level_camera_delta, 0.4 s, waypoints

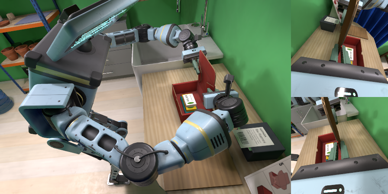R 210 495 507, 2 42 91, 100 -6 1, 10. L 197 499 652, 15 41 -90, -99 6 -14, 10. Base. Camera 1460, -10 69 71, 99 14 0

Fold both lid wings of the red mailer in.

R498501496501504500539 L497501504499495499539 B500500500
